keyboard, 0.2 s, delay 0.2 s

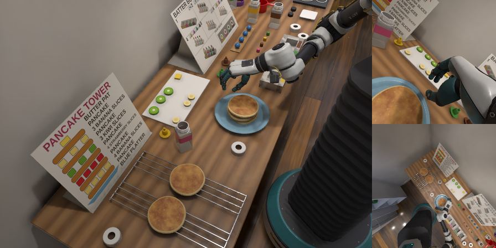R 132 789 817, -34 94 4, -93 -34 13, 24, tips 15 27 124, 24 66 125, 7 67 125, -10 40 66, -22 39 60. Base. Camera 1760, -3 77 63, 100 4 0

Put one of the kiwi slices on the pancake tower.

> a41 f14 w13 k1 e4 l5
